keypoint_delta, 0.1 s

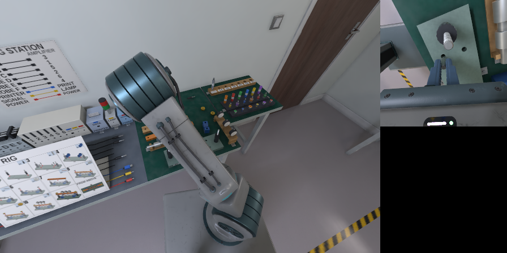R -49 706 379, 0 100 0, -11 0 99, 9. Base. Head -9 52. Camera 770, 0 78 62, 100 0 0

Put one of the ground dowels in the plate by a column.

R499502500499500508501500492 E501500
